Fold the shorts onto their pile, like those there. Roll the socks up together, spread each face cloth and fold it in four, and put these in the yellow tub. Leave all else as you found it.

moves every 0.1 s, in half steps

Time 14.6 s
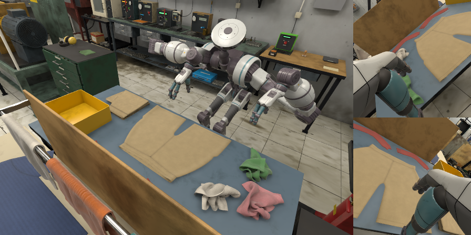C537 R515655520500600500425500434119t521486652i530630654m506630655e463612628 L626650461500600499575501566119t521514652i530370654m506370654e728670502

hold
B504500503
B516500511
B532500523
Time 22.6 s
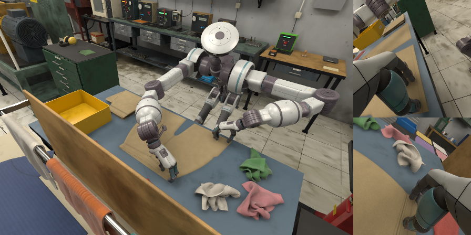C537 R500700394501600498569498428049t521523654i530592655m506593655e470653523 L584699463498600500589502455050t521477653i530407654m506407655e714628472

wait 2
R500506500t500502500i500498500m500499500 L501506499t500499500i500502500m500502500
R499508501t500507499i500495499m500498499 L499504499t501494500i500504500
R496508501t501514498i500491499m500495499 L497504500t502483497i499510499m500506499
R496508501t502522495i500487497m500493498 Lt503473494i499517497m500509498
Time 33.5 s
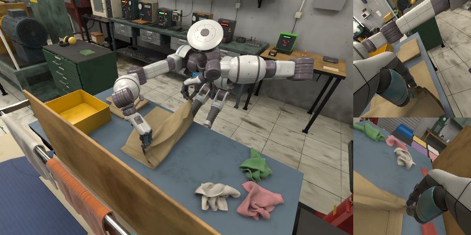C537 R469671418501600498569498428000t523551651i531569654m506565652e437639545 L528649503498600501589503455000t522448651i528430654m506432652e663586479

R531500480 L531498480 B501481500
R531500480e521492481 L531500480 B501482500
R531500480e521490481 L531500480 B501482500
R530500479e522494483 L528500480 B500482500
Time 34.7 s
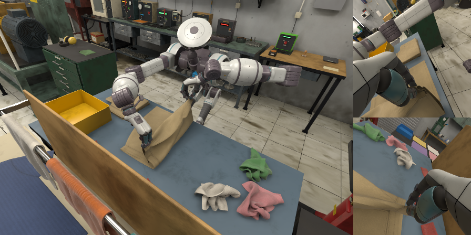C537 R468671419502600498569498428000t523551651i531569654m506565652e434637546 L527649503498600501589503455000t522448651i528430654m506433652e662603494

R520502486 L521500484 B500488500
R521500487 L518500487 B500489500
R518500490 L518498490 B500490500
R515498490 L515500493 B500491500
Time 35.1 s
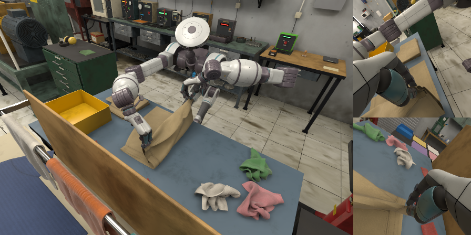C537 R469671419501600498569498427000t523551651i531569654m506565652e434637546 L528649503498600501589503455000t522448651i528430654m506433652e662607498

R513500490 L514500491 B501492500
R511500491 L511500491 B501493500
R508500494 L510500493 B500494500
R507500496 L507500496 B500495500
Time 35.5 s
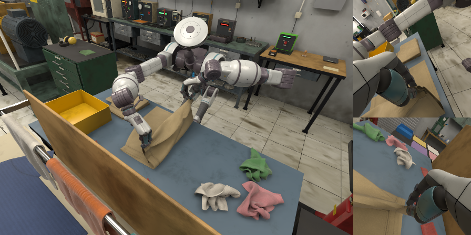C537 R468672418501600498569498428000t523551651i531569654m506565652e434636546 L528649503498600501589502455000t522448651i528430654m506433652e661609501

R506498497
L504498499 B500498500
R503502497
hold
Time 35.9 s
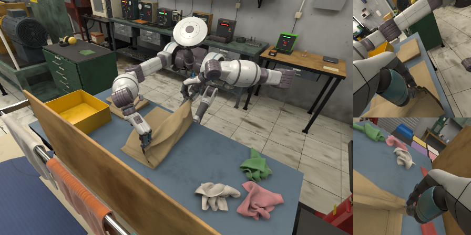C537 R468671419501600498569498427000t523551651i531569654m506565652e434636546 L528649503498600501589502455000t522448651i528430654m506433652e661610501

hold
hold
L500500500
hold
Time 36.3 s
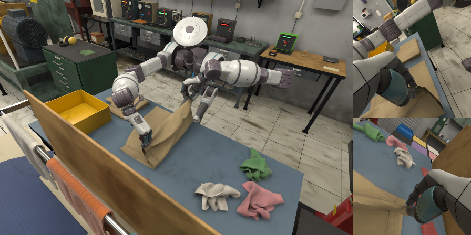C537 R468671419501600498569498428000t523551651i531569654m506565652e434636546 L528649503498600501589502455000t522448651i528430654m506433652e661610501

hold
hold
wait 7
R496500504 L492504506
R492502509 L482508516
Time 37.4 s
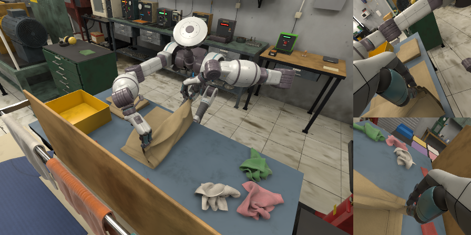C537 R468671419501600498569498427000t523551651i531569654m506565652e434636546 L527649503498600501589502455000t522448651i528430654m506433652e660610501

R485504513 L471514524
R479508516 L461518529
R475512517 L455524531
R475516517 L454528533
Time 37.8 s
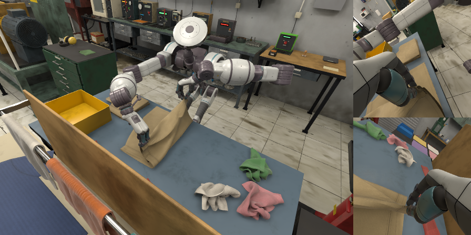C537 R465673422501600498569498428000t523551651i531569654m506565652e429638549 L520653508498600501589502455000t522448651i528430654m506433652e655603499

R475518517 L454532533
R475518517 L455534531
R478520517 L456538533
R475520517 L456538533
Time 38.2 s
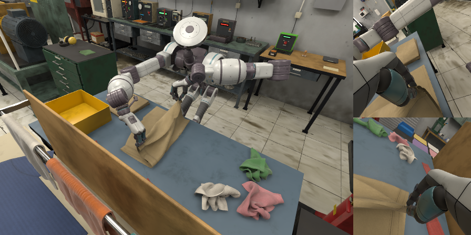C537 R459677426501600498569498428000t523551651i531569654m506565652e424641553 L510661516499600501589502455000t522448651i528430654m506433652e646595495

R478522517 L456540530
R476522516e478508517 L459540530
R479524516 L459544530
R479522516 L459542530
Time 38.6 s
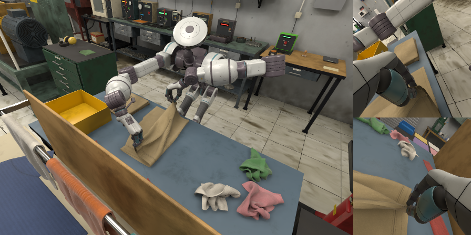C537 R455682429501600498569498428000t523551651i531569654m506565652e420644556 L502669522499600501589502455000t522448651i528430654m506433652e634588491

R479524516 L461544529
R477524514 L461544529
R479526516 L462546527
R479526516 L462546527
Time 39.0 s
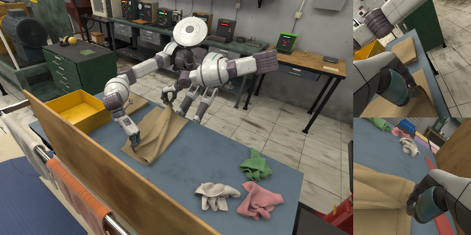C537 R450687432501600498569498428000t523551651i531569654m506565652e416648560 L494678528498600501589502455000t522448651i528430654m506433652e620581487

R480526514 L462548527
R480524514 L462548527
R480526514 L463548526e418488487
R480526514 L465546524e429506481
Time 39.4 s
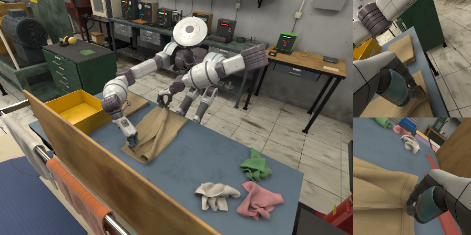C537 R447691435501600498569498428000t523551651i531569654m506565652e413651563 L487687532498600501589502455000t522448651i528430654m506433652e603576485

R483526511 L470542521e439518479
R485520510 L473536519e450522479
R490514507 L480528514e467522482
R494510506 L487518510e480520486
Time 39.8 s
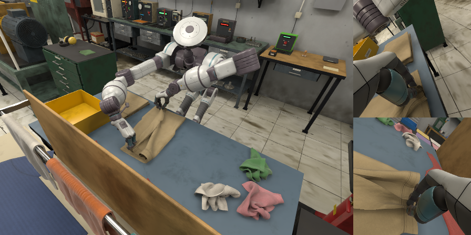C537 R444696437502600498569497428000t523551651i531569654m506565652e411653565 L481695537498600501589502455000t522448651i528430654m506433652e592580481

R497506503 L494508506e493512493
L499502501
hold
hold
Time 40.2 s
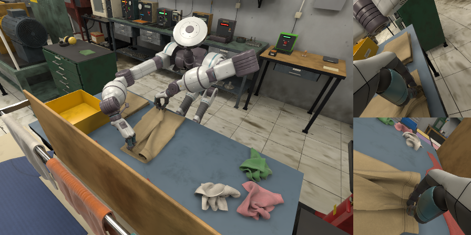C537 R443696437502600498569498428000t523551651i531569654m506565652e411654566 L481695537498600501589502455000t522448651i528430654m506433652e591582480

hold
hold
hold
R503500500
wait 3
Lt502482493i501515495m500504499
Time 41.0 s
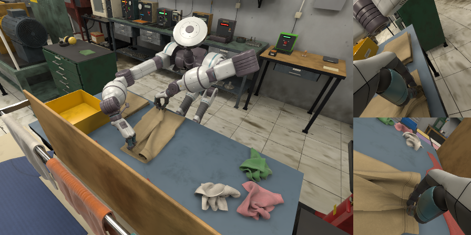C537 R444696437502600498569498428000t523551651i531569654m506565652e411654566 L481695537498600501589503455000t522448651i528429654m506433652e591582480

Rt500517494i498486495m500499500 Lt502487495i501512496m500502499e504508496
Rt499503499i499495498m500503502 Lt501490497i501510497m500501500e508518491
R500498500t498491502i500505500m500510503 Lt500494498i500506498m500499500e510524490
Rt499489501i500506500m500511502 Lt499504500i500500499m500495501e508522491
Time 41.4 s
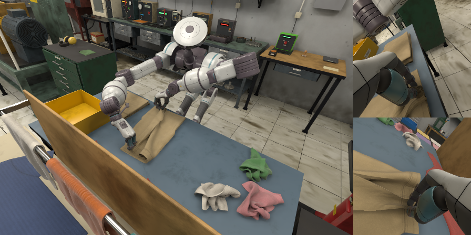C537 R444696437501600498569498428004t522547653i530571654m506572654e411654566 L481695537498600501589502455000t522449651i530430654m506431653e593585479

Rt499488501i500507500 L499500501t499510502i500495501m500493502
Rt500495500i500503500m500502500 Lt499511502i500494500m500493501
Rt500499500 Li500495501m500496501
Rt500499500i500502500m500502500 Li500499500m500499500e503508497
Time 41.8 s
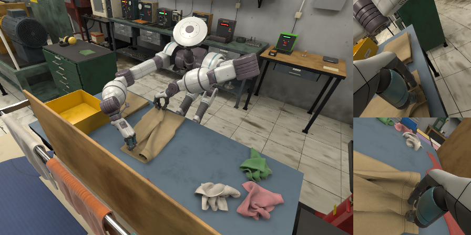C537 R444696437501600498569498428017t522539653i530576654m506576654e411654566 L481695537498600501589502455015t521460653i530424655m506424654e593586478

R500498500t500496500i500505500m500505500 L500498500t500504500i500497500m500497500e504514496
R500496500t500498500i500502500m500502500 L500496500t500501500i500499500m500499500e508516494
R497490500t500496500i500504500m500504500 L496490501t500504500i500496500m500496500e506508497
R494484503t500498500i500502500m500502500 L493484504t500502500i500498500m500498500e503496500
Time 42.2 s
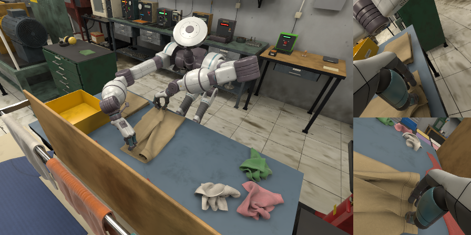C537 R443695437501600498569498428025t521536653i530581654m506581654e411653566 L480694537498600501589503455021t521463653i530421654m506421654e594588477

R493474504t500495500i500505500m500505500 L492474506t500505500i500495500m500495500e500488506
R493464507t500498500i500501500m500502500 L492466506t500501500i500498500m500498500e500484508
R490460510t500495500i500504500m500504500 L492462503t500504500i500496500m500496500e507486507
R486454511t500498500i500502500m500502500 L493458499t500502500i500499500m500499500e510488507
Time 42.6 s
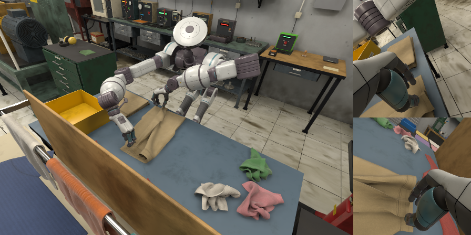C537 R442688439501600498569498428033t521531653i530585654m506585654e409650567 L479687538498600501589502455029t521467653i530417654m506417654e595586479

R480450517t500495500i500505500m500505500 L490452493t500505500i500496500m500496500e517492506
R476442521t500498500i500502500m500502500 L489444489t501502500i500499500m500499500e518494507
R475442526t500495500i500504500m500504500 L487444487t501504500i500496500m500496500e517496506
R476444524t500498500i500501500m500501500 L487448487t500501500i500498500m500498500e514498503
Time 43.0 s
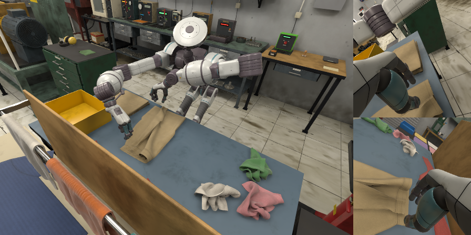C537 R437676443501600498569498427041t521527653i530589654m506589654e406645570 L477676536498600501589503455036t521470653i530414654m506414654e598584480

R480456520t500495500i500504500m500504500 L491460489t500504500i500495500m500495500
R486470514i500504500m500504500 L494472492t500507500i500494500m500494500
R492484506 L497486494t500506500
L497494497m500497500
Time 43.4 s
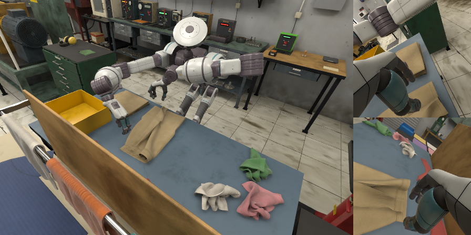C537 R434671445501600498569498427049t521524653i530593654m506593654e404642572 L475671535498600501589503455048t521476653i530408654m505408654e600584480

R500500500
hold
hold
R510514493500498500500t501500500i500499500m500499500 L511508494501496507500t500499500m500501500
R522528483t501502500m500498500e513506487 L523518486504492516500t500498500i500501500m500502500
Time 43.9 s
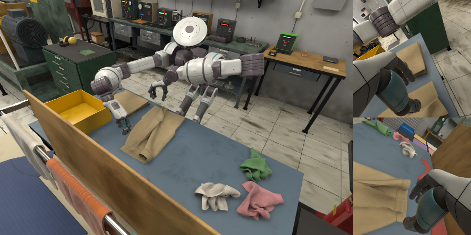C537 R435673445502600498569497428049t521523653i530593654m506593654e404643572 L476672534495600502590505457049t521476653i530408654m505408655e601585480

R538544473500494500500m500499500 L538530478509490525500t500497500m500501500
R545548466500494500500t500507500i500497500m500498500 L546536473513488530500t501493499i500504499m500502499
R549556464500492500500t500502500m500497500 L551542471513486532500t500498500i500502500m500503500
R545556466500494500500t500503500i500496500m500495500 L546544473512486531500t500497500i500502500m500502500
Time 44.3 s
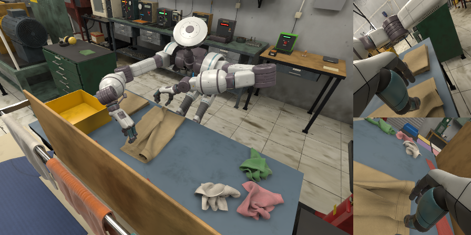C537 R444682438502600498573498431041t522528653i530590654m506590654e410646565 L484679529474596508590527466041t522472653i530410654m506410654e621598481

R539552471500494500500t500501500i500499500m500499500 L539542480510488527500t500490498i499507499m500504499
R532548476500496500500t500508499i500495499m500498499 L532538484509490523500t500499500i500501500m500502500
R522540483499496501500t500499500i500499500m500499500e520514486 L524536490507492515500t500501501i500502501m500503501
R513536490t500501500i500497500m500496500e510512493 L514534494504496510500t500499500i500501500m500501500
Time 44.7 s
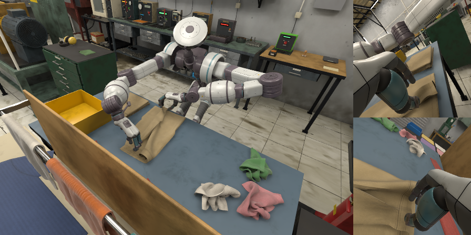C537 R450691434502600499574498433034t522532652i530586654m506587654e416651560 L489686526461591512587541473035t522469653i530413654m506413654e637612484

R504528496t500504500i500497500m500498500e504510499 L504532496t500502500i500500501m500501500
R500528500t501516497i500491498m500496499e501516501 L499530499t500499500i500501500m500501500
R499524499t500499500i500500501m500499500e501512501 L497526500t500494499i500505499m500503499
R500522500t500501500i500499500m500498500e500510500 L499524501t500501501i500501500m500501500
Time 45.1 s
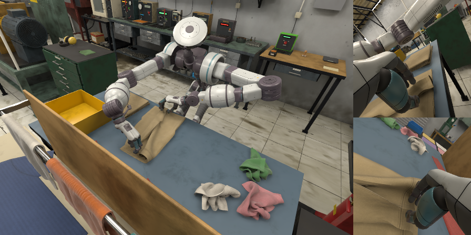C537 R450697434502600498575498434022t522540651i530581654m506584654e417653560 L489692526459591512587542474031t522467652i530416654m506415654e637617483

R500516500t499492502i500503501m500501501 L499518501
R501512501 L497514503m500499501
R500506500 L497510503
R500504500 L499508501
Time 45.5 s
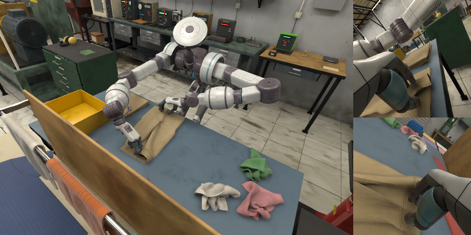C537 R451699433501600498575498434030t521533653i530583654m506584655e417654560 L489695526460591512587542474034t521469654i530415655m506415655e637621482

Rt500498500
hold
Ri500501500
Rt500498500
Rt500498501
Rt500498501 L496502501
R500504500 L489502503
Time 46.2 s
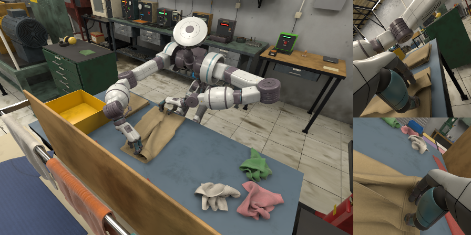C537 R451699434501600498575498434032t521532653i530584654m506584655e417655560 L489695526460591512587542474034t521469653i530415655m506415655e636621482

Ri500501501 L484502504
Rt501498500 L480500506t500500499
Rt501502500m500499500 L480502506
Rt501506499i500497499m500498500 L479502504
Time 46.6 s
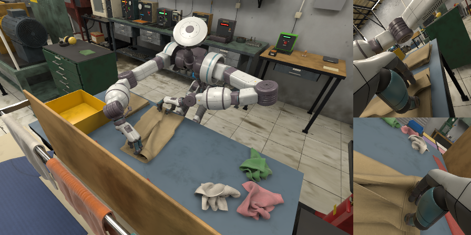C537 R451699434501600498575498434032t521532653i530584655m506584655e417655560 L486695528460591512587542474034t521469653i530415655m506415655e633624479

Rt501510498i500494498m500497499 L482502504
R500504500t501513497i500492498m500495499 L486500503
Rt501509498 L490500501
Lt500500501
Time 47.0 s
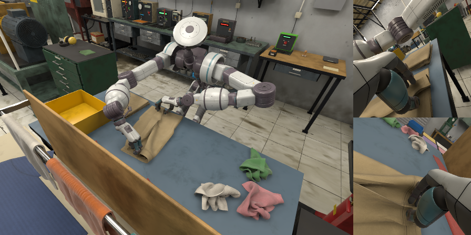C537 R451700434501600498575498434014t522544651i530577653m506579654e417655560 L482695528460591512587542474034t521469653i530415655m506415655e630626478

Rt500500501i500499500
Rt499497501i500501501
Rt499499500i500500501m500499500 L501502499t500498500i500503500m500503500
Rt500499500 Lt500495499i500504499m500502499
